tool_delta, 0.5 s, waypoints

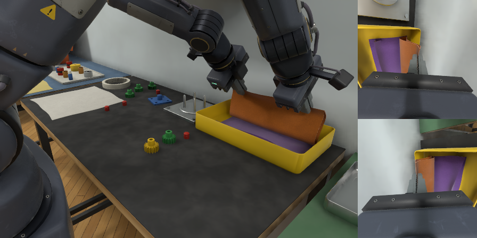R 290 217 547, 51 73 45, -55 68 -48, 2. L 171 218 681, 51 73 45, 54 -68 49, 2. Base. Camera 1144, 0 41 91, 100 1 0

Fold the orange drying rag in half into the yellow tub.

R500529500493500500502 L500472500506500500499
